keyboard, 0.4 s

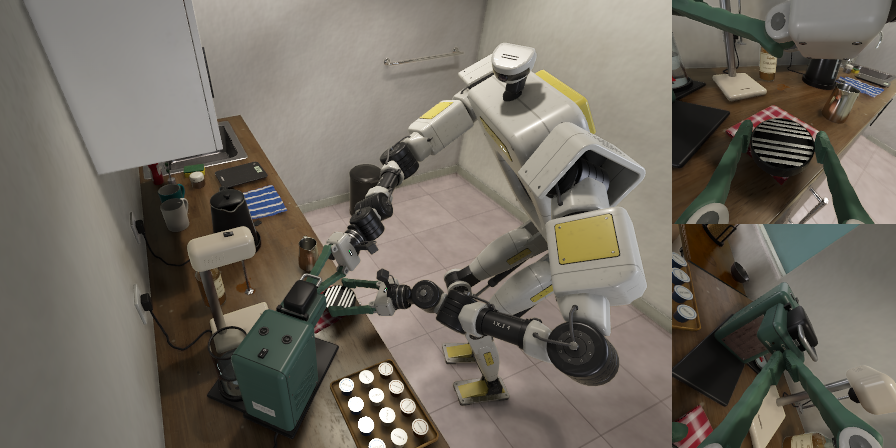R -78 726 688, -59 18 -79, -37 -93 7, 0. L -5 866 793, -89 33 32, 33 0 94, 96. Camera 916, -1 61 79, 100 2 0

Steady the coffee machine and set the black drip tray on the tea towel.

L> f14 z22
